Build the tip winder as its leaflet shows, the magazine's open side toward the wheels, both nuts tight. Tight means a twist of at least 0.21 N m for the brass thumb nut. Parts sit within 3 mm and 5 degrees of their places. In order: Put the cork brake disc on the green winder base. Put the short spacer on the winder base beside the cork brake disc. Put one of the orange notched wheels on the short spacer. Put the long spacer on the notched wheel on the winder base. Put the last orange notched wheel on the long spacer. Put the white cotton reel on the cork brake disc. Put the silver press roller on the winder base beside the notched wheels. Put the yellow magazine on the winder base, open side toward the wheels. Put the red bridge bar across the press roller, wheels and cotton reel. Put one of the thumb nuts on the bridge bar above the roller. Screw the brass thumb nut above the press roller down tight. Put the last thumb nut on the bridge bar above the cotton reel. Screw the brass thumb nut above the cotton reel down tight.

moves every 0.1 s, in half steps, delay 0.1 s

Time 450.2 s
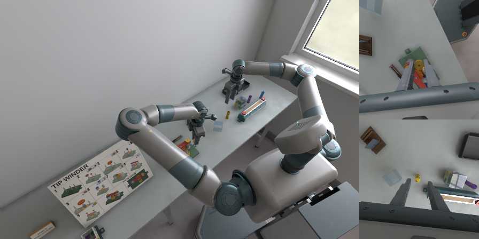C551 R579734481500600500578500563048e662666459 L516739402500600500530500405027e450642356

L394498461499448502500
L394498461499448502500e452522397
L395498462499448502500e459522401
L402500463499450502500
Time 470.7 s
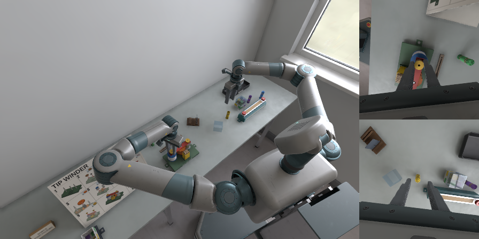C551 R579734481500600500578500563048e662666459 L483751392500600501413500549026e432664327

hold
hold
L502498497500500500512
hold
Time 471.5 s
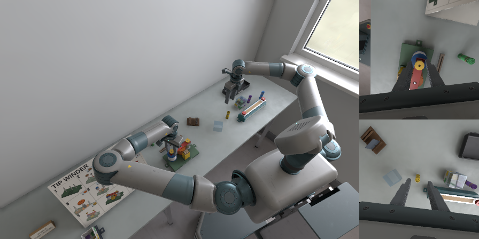C551 R579734481500600500578500563048e662666459 L483751392500600501414500550038e432664326

L503498499500410500500
L501498498500372500500
L501498498500354500500e504496509
L501498498500346500500
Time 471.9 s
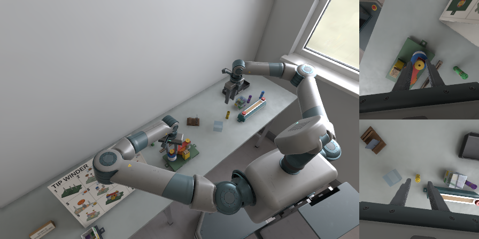C551 R579734481500600500578500563048e662666459 L484751392500600501400500508038e432663327

L501498498500344500500
L501498498500342500500e503492506
L501498498500342500500
L503498499500342500500
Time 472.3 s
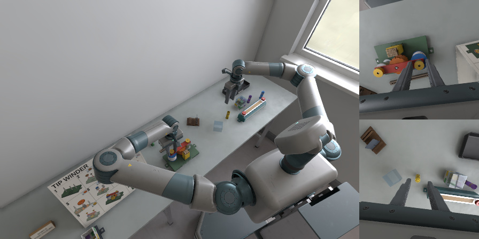C551 R579734481500600500578500563048e662666459 L483751392500600500425500433038e432663327

L503498499500342500500e502496505
L502498497500342500500
L501498498500342500500e503492506
L502498497500342500500
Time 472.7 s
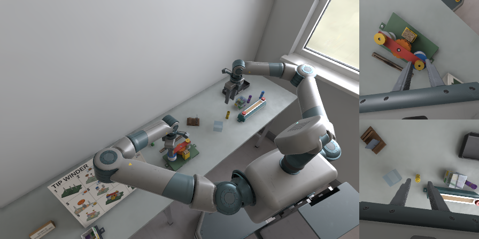C551 R579734481500600500578500563048e662666459 L483751392500600500498500400038e433662328

L501498498500344500500
L503498499500344500500e501494503
L503498499500344500500
L503498499500342500500
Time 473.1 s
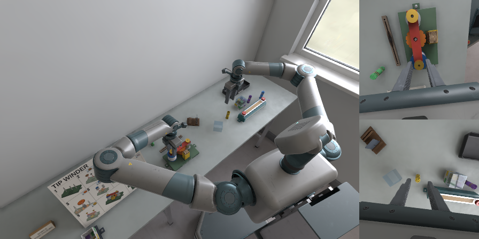C551 R579734481500600500578500563048e662666459 L483751392500600499572499431038e433661328

L503498499502342501500e502494504
L501498498502342501500
L501498498500342500500
L502498497500342500500e503496506
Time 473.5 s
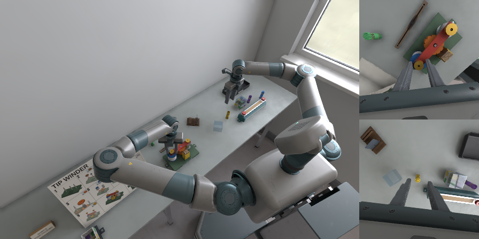C551 R579734481500600500578500563048e662666459 L484751392500600500600500506038e433661328

L501498498500342500500
L501498498499342502500e502490505
L501498498500342500500
L503498499500342500500e503492506
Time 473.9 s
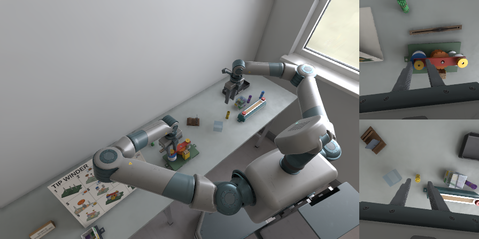C551 R579734481500600500578500563048e662666459 L483751392500600500563500577038e433660327

L503498499500344500500
L503498499500344500500e506490510
L501498498500350500500
L501498498500388500500
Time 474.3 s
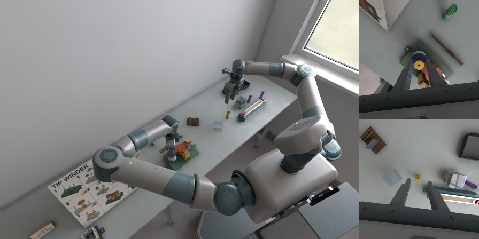C551 R579734481500600500578500563048e662666459 L484751392500600500487500599038e433659327

L501498498500432500500
hold
L501498498500490500480
hold
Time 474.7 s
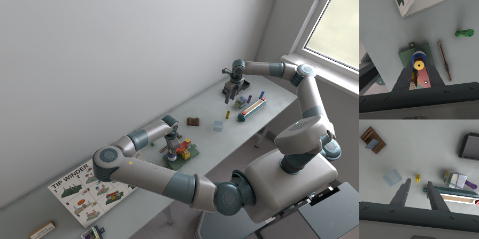C551 R579734481500600500578500563048e662666459 L483751392500600500450500587038e433658327

hold
hold
L503498499500508500500
L503498499500546500500
L503498499500590500500e502502508
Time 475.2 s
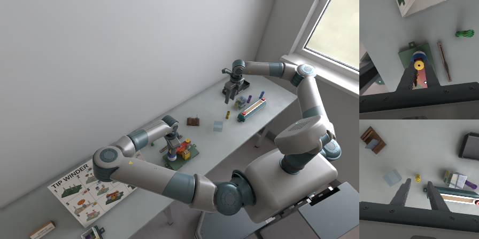C551 R579734481500600500578500563048e662666459 L483751392500600501450500587026e433659327

L503498499500628500500
L503498499500646500500e502502508
L503498499500654500500
L503498499500656500500
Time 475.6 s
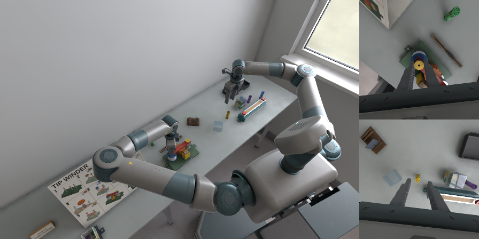C551 R579734480500600500578500563048e662666459 L483751392501600500501500600026e433659327

L503498499500656500500e500504504
L503498499500656500500
L503498499500658500500e500500504
L503498499500658500500
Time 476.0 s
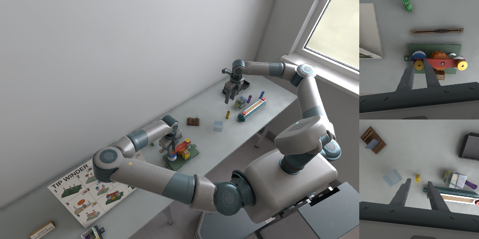C551 R579734480500600500578500563048e662666459 L483751392501600500574500568026e433660328

L503498499500658500500
L503498499500658500500e498508503
L503498499500658500500e500504504
L503498499500658500500
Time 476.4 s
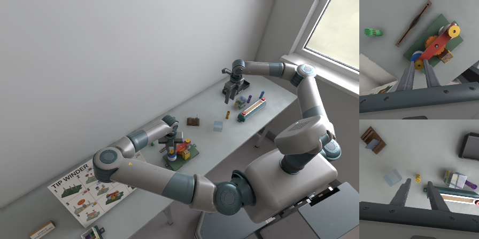C551 R579734481500600500578500563048e662666459 L483751392500600500600500492026e433661328

L503498499500658500500e500502504
L503498499500658500500
L503498499500658500500e500504504
L503498499500658500500
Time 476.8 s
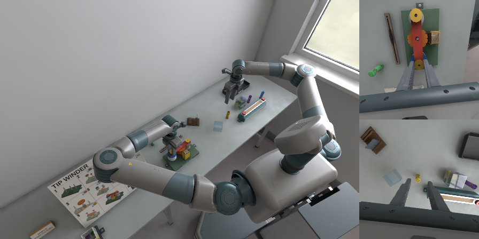C551 R579734481500600500578500563048e662666459 L483751392500600500562500421026e433661328

L503498499500656500500e499504502
L503498499500656500500
L504498498500658500500e501502503
L504498498500658500500
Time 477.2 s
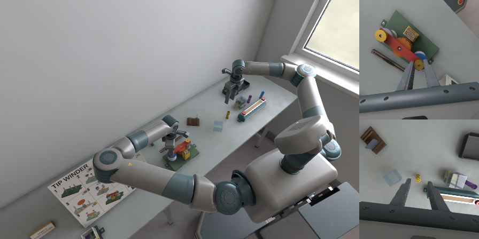C551 R579734481500600500578500563048e662666459 L483751392500600500485500401026e433662327

L504498498500658500500e501500503
L504498498500658500500
L504498498498658499500
L504498498498658499500e500506504
